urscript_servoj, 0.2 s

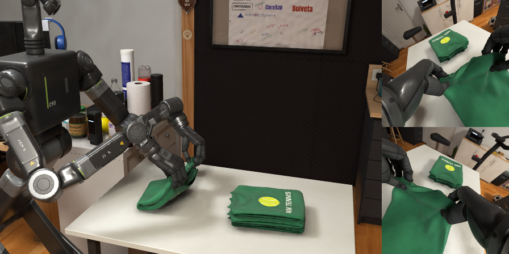R joints 37 15 -40 101 20 -80 49, 516 -28 908, 1 28 -96, 100 2 1, 5, tips 16 41 122, 20 61 125, 4 60 125, -13 54 122, -28 56 109. L joints 30 16 -23 102 25 -81 33, 527 107 913, -1 -30 -95, -100 3 0, 0, tips 16 -44 122, 20 -58 126, 4 -56 124, -13 -51 121, -27 -53 109. Torso joints 336. Base. Camera 973 -1231 1531, -30 90 -32, 95 32 0
servoj([0.6371, 0.2583, -0.6922, 1.7592, 0.3474, -1.3968, 0.8569]) # right
rq_move(243) # right
set_thumb([0.016, 0.041, 0.122]) # right
set_index([0.020, 0.061, 0.125]) # right
set_middle([0.004, 0.060, 0.125]) # right
set_ring([-0.013, 0.054, 0.122]) # right
set_little([-0.028, 0.056, 0.109]) # right
servoj([0.5317, 0.2808, -0.3972, 1.7771, 0.4361, -1.4191, 0.5694]) # left
rq_move(255) # left
set_thumb([0.016, -0.044, 0.122]) # left
set_index([0.020, -0.058, 0.126]) # left
set_middle([0.004, -0.056, 0.124]) # left
set_ring([-0.013, -0.051, 0.121]) # left
set_little([-0.027, -0.053, 0.109]) # left
set_torso([0.336])
set_base([0.000, 0.000, 0.0000])

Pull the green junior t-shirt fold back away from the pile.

servoj([0.6470, 0.2606, -0.6839, 1.8076, 0.3424, -1.4280, 0.8666]) # right
rq_move(255) # right
set_thumb([0.019, 0.064, 0.111]) # right
set_index([0.020, 0.043, 0.118]) # right
set_middle([0.004, 0.051, 0.121]) # right
servoj([0.5429, 0.2858, -0.3892, 1.8319, 0.4364, -1.4563, 0.5844]) # left
set_thumb([0.019, -0.067, 0.111]) # left
set_index([0.020, -0.039, 0.118]) # left
set_middle([0.005, -0.049, 0.121]) # left
